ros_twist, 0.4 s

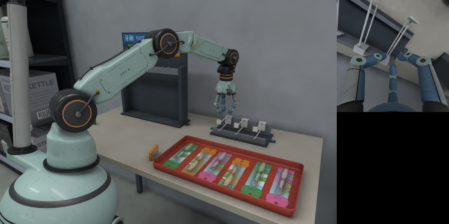R 591 -249 107, 1 0 -100, -1 100 0, 29, tips 0 -25 146, 18 11 145, -18 11 145. Base. Camera -430 -619 493, 78 53 -34, 55 -83 -3

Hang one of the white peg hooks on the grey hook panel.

twist: {linear: {x: 0.009, y: -0.005, z: -0.006}, angular: {x: 0.00, y: 0.00, z: 0.00}}
gripper: {position: 0.042}
thumb: {thumb_x: 0.000, thumb_y: 0.000, thumb_z: 0.000}
index: {index_x: 0.000, index_y: 0.000, index_z: 0.000}
middle: {middle_x: 0.000, middle_y: 0.000, middle_z: 0.000}
cmd_vel: {linear: {x: 0.000, y: 0.000}, angular: {z: 0.000}}
